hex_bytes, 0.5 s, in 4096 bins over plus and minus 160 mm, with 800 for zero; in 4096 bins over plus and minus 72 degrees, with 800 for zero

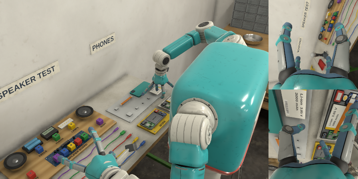R 123 848 1208, -1 100 1, 29 1 -96, 60, tips 0 -37 123, 96 0 109, 0 37 123, -97 0 108. L -134 553 495, -55 30 78, 82 38 44, 126, tips 0 73 123, 73 0 123, 0 -73 123, -73 0 123. Base. Camera 902, -1 56 83, 100 2 0

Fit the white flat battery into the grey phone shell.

9134518607FC8044AF868800800800800800800800800800800800800800800800800800800000800800800800800800800800800800800800800800800
